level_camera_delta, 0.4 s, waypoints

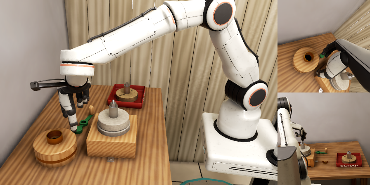R -223 488 701, 1 100 0, -40 0 92, 73, tips 21 19 177, 33 113 178, 9 113 178, -14 58 94, -31 55 84. Base. Camera 641, 2 47 88, 100 -4 0

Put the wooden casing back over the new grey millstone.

R444532475499495501501i500500500m500500500r500500500l500500500
